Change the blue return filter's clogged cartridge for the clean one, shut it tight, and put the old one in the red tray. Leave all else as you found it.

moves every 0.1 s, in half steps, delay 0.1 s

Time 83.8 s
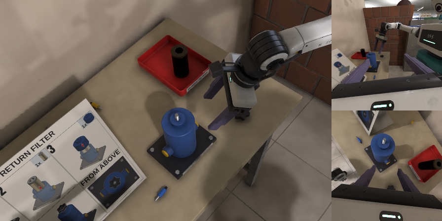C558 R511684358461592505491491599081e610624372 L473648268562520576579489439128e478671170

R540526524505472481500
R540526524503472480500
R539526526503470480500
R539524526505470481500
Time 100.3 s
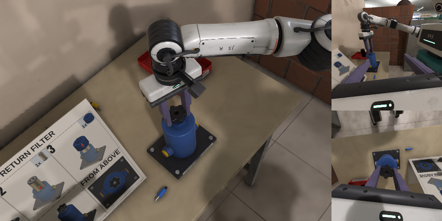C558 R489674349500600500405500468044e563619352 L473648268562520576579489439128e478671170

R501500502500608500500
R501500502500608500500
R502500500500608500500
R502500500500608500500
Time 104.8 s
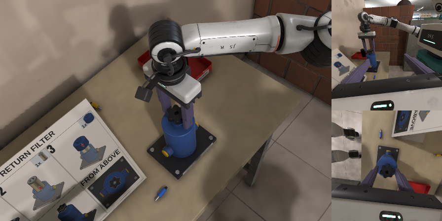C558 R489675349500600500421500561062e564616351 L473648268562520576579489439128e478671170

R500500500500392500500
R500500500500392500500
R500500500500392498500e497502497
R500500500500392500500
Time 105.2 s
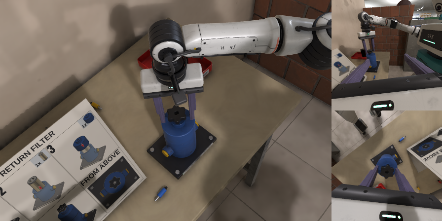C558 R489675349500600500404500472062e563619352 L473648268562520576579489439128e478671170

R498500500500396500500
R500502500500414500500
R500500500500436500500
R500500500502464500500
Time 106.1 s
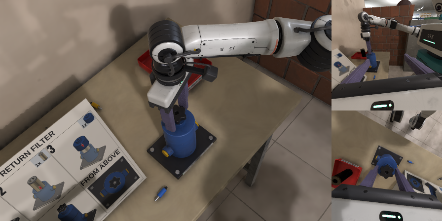C558 R489675349500600500454500411062e563620352 L473648268562520576579489439128e478671170

hold
R500500500500500500460
R500500500500500500490
R500500500500508500490
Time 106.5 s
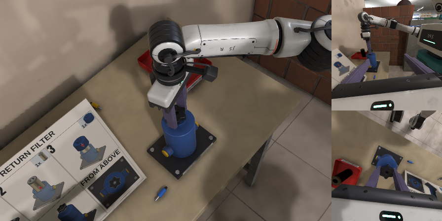C558 R489675349500600500454500411044e563620352 L473648268562520576579489439128e478671170

R500500500498546500490
R500500500498588500500
R500500500500604500500
R500500500500608500500e501488496
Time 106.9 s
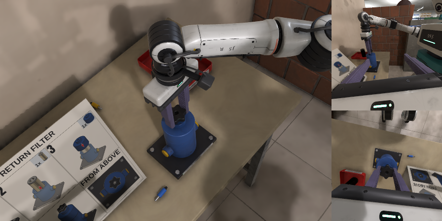C558 R489675349500600500426500432044e563620352 L473648268562520576579489439128e478671170

R500500500498608500500
R500500500500608500500
R502500500500608500500
R502500500500608502500
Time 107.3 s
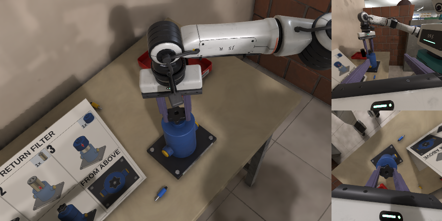C558 R489675349500600500400500509044e563618351 L473648268562520576579489439128e478671170

R502500500500608500500
R502500500500608500500
R502500500500608502500e504486499
R502500500500608502500
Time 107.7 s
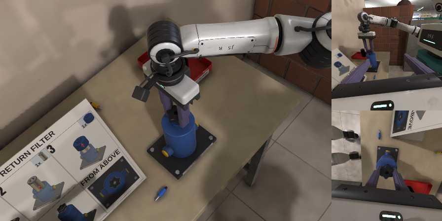C558 R489675349500600500439500579044e563617351 L473648268562520576579489439128e478671170

R504500501500608500500
R504500501500608500500
R504500499500608500500
R504500499500608500500
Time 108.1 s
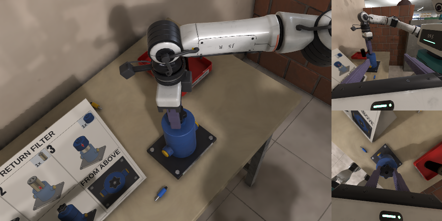C558 R488675349500600500518500598044e563614350 L473648268562520576579489439128e478671170

R504500499500608500500e503484495
R504500499500608500500
R502500499500608500500
R502500499500608500500
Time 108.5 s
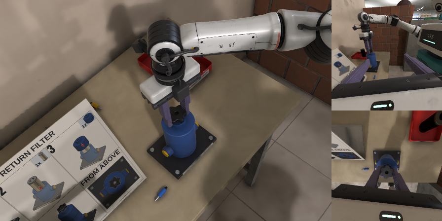C558 R489675349500600500585500552044e564612349 L473648268562520576579489439128e478671170

R503500497500608500500
R503500497500608500500
R503500497500606500500
R500500498500604500500
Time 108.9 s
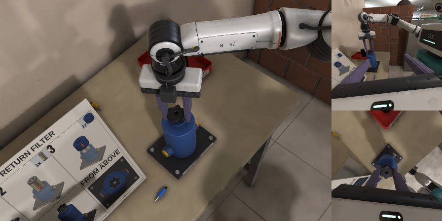C558 R489675349500600500596500472044e564609348 L473648268562520576579489439128e478671170

R500500498500588500500
R500500498500564500518e500486492
R500500498500536500500
hold
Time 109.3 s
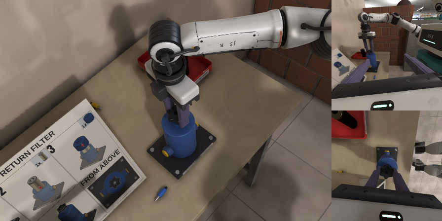C558 R489675349500600500556500417044e564607346 L473648268562520576579489439128e478671170

hold
hold
hold
R500500500500454500500
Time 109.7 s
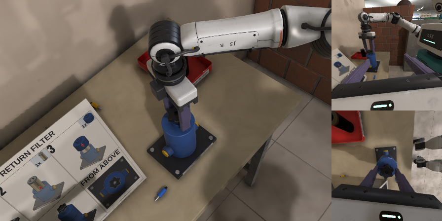C558 R489675349500600500554500416062e564607346 L473648268562520576579489439128e478671170

R500500500500408500500
R500500500500392500500
R500500500500392500500
R500500500500392500500
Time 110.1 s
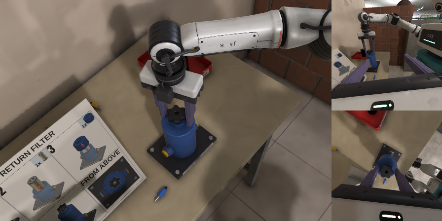C558 R489675349500600500597500477062e564609348 L473648268562520576579489439128e478671170

R500500502500392500500
R500500502500392500500
R500500500500392500500
R500500500500394500500
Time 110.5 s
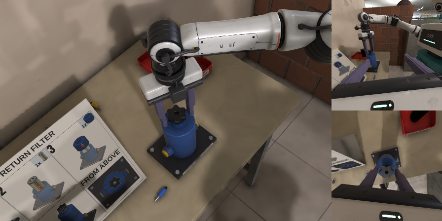C558 R489675349500600500588500548062e564612349 L473648268562520576579489439128e478671170

R500502500500394500500e503506503
R500500500500392500500
R500498500500392500500
R500500500500392500500
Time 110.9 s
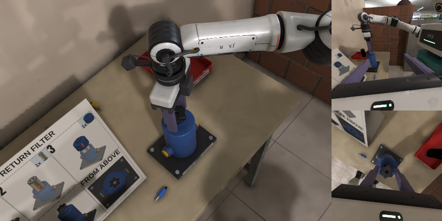C558 R489675349500600500523500597062e564614350 L473648268562520576579489439128e478671170

R500502500500392502500
R500500500500392500500
R500500500500392500500
R500500498500392500500
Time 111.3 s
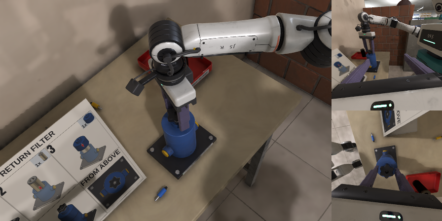C558 R489675349500600500444500583062e564616351 L473648268562520576579489439128e478671170

R500500500500392500500
R500500500500392500500e498502500
R500500500500394500500
R500500500500394500500
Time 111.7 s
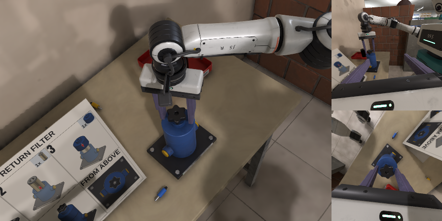C558 R489675349500600500401500514062e564618352 L473648268562520576579489439128e478671170

R500500500500392500500
R500500500500392500500
R500500500502396500500
R500500500502412500500
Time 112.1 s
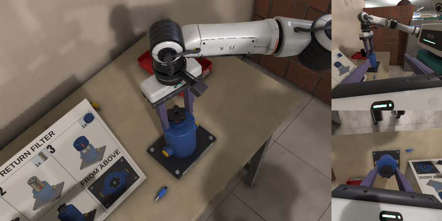C558 R489675349500600500423499436062e563619352 L473648268562520576579489439128e478671170

R500500500500434498500
R500500500500466498500
R500502500500490500500
hold
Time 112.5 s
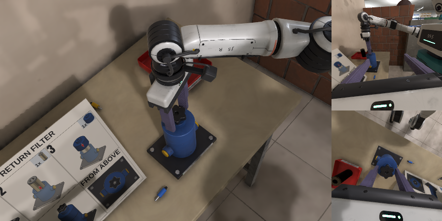C558 R489675349500600500454500411062e563620352 L473648268562520576579489439128e478671170

R500500500500500500460
R500500500500500500460
R500500500500500500460
R500500500500502500460
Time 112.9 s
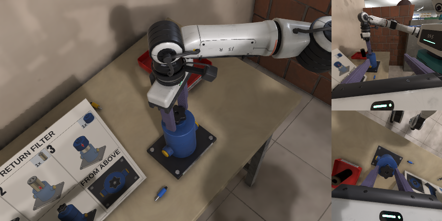C558 R489675349500600500455500411047e563621352 L473648268562520576579489439128e478671170

R500500500500502500490
R500500500500500500490
R500500500500508500490
R500500500500546500500
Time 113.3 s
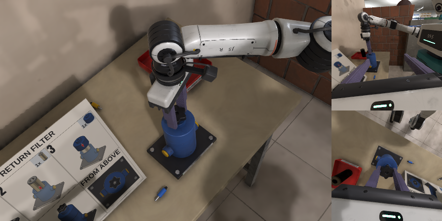C558 R489675349500600500454500411044e563621352 L473648268562520576579489439128e478671170

R500500500500586500500e502490499
R500500500500604500500
R500500500500608500500
R500500500500608500500
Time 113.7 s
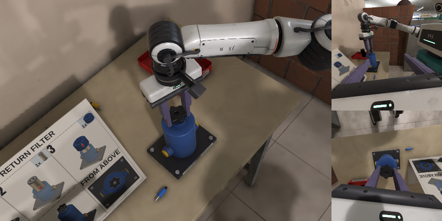C558 R489675349500600500405500467044e563619352 L473648268562520576579489439128e478671170

R500500500500608500500
R502500500500608500500
R502500500500608500500e503486497
R502500500500608500500
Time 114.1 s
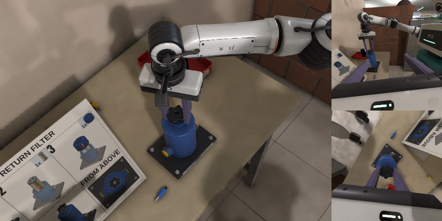C558 R489675349500600500408500539044e563618352 L473648268562520576579489439128e478671170

R502500500500608500500
R502500500500608500500
R502500500500608500500
R504500501500608500500
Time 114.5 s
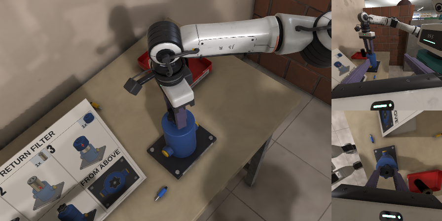C558 R488675349500600500467500594044e563616351 L473648268562520576579489439128e478671170

R504500501500608500500
R504500499500608500500
R504500499500608500500e503484495
R502500499500608500500
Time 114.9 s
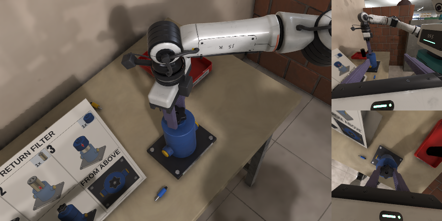C558 R488675349500600500547500588044e564614350 L473648268562520576579489439128e478671170

R502500499500608500500
R502500499500608500500
R502500499500608500500
R502500499500608500500
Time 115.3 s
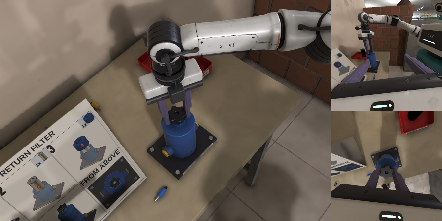C558 R489675349500600500597500524044e564612349 L473648268562520576579489439128e478671170

R502500499500608500500
R502500499500608500500
R500500498500604500500
R500500498500586500500e502486492
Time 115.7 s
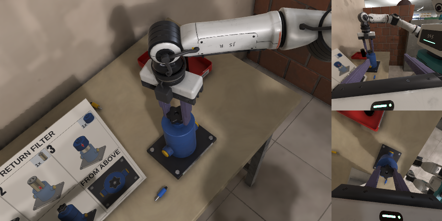C558 R489675349500600500583500444044e564609348 L473648268562520576579489439128e478671170

R500500498500564500518
R500500498500536500500
hold
hold
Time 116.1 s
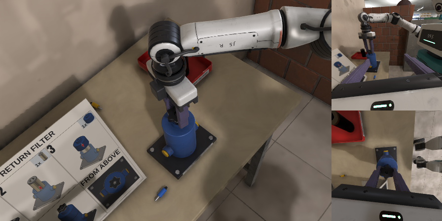C558 R489675349500600500554500416044e564607346 L473648268562520576579489439128e478671170

R500500498500500500500
hold
hold
hold
R500500500500454500500
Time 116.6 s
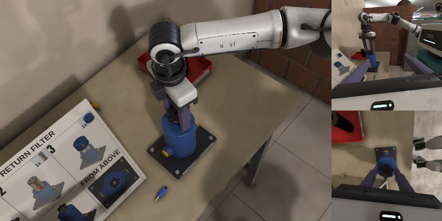C558 R489675349500600500554500416062e564607346 L473648268562520576579489439128e478671170

R500500500500408500500
R500500502500392500500
R500500502500392500500
R500500500500392500500
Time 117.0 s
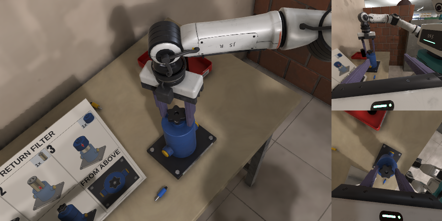C558 R489675349500600500595500467062e564609348 L473648268562520576579489439128e478671170

R500500498500392500500
R500502500500392500500e501506504
R500500502500392500500
R500500500500392500500
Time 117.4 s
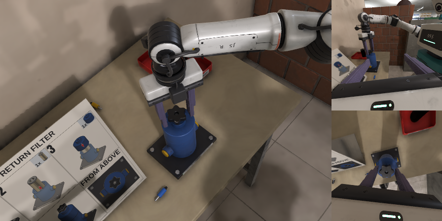C558 R489675349500600500588500548062e564612349 L473648268562520576579489439128e478671170

R500500500500394500500
R500500500500394500500
R500500500500392500500
R500500500500392500500
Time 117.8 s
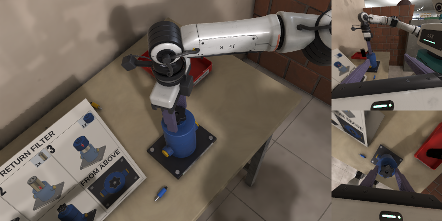C558 R489675349500600500524500597062e564614350 L473648268562520576579489439128e478671170

R500500500500392500500
R500500500500392500500
R500500500500392500500e500506502
R500500500500392500500
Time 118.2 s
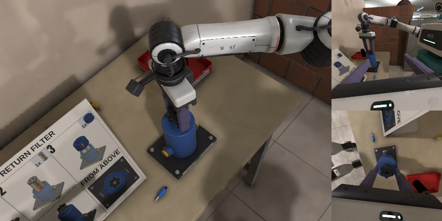C558 R489675349500600500435500576062e564617351 L473648268562520576579489439128e478671170

R500500500500392500500
R500502498500392500500
R500500500500394500500
R500500500500394498500
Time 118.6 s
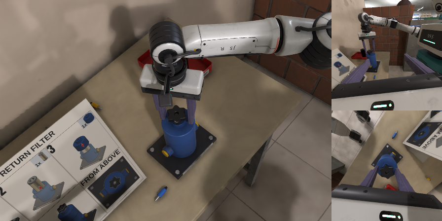C558 R489675349499600500401499514062e564618352 L473648268562520576579489439128e478671170

R500500500500392498500e497502497
R498500500500392500500
R500500500500396500500
R502500500500412500500
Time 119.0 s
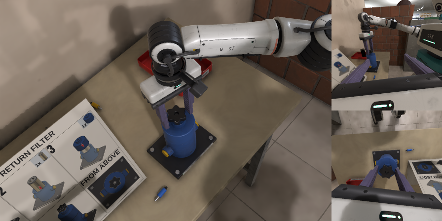C558 R489675349500600500423500436062e563619352 L473648268562520576579489439128e478671170

R500500500500434500500
R500500500500464500500
hold
hold
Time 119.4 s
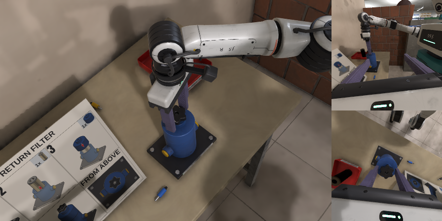C558 R489675349500600500455500411062e563620352 L473648268562520576579489439128e478671170

R500500500500502500460
R500500500500500500460
R500500500500500500460
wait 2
R500500500500500500460
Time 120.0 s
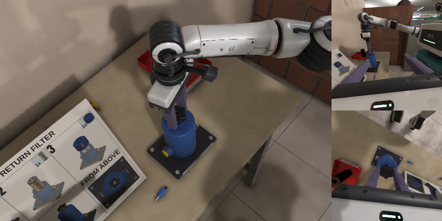C558 R489675349500600500455500411044e563621352 L473648268562520576579489439128e478671170

R500500500500508500490
R500500500500542500490
R500500500500580500490
R500500500500596500500
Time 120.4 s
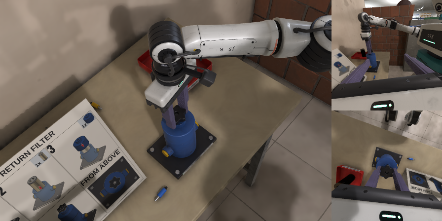C558 R489675349500600500436500424044e563620352 L473648268562520576579489439128e478671170

R500500500500598500500e501488496
R500500500500598500500
R501500502500598500500
R501500502500598500500
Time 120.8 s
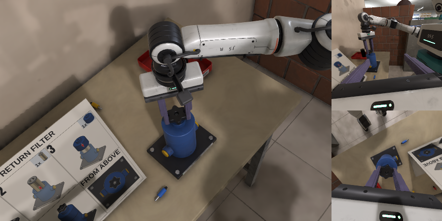C558 R489675349500600500401500489044e563619352 L473648268562520576579489439128e478671170

R501500502500600500500
R502500500500600500500
R502500500500598500500
R502500500500598500500
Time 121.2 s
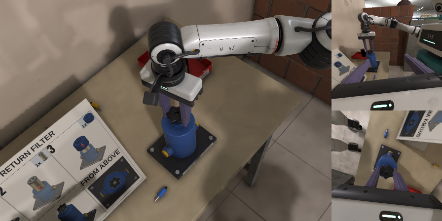C558 R489675349500600500420500561044e563617351 L473648268562520576579489439128e478671170

R504500501500598500500e502488499
R504500501500598500500
R504500501500600500500
R504500499500600500500
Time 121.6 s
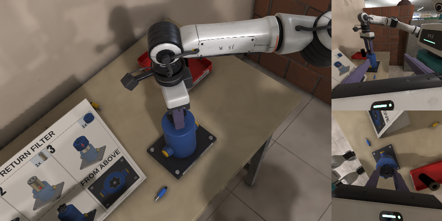C558 R488675349500600500484500599044e563615351 L473648268562520576579489439128e478671170

R504500499500598500500
R504500499500598500500
R504500499500598500500e505486495
R504500499500598500500
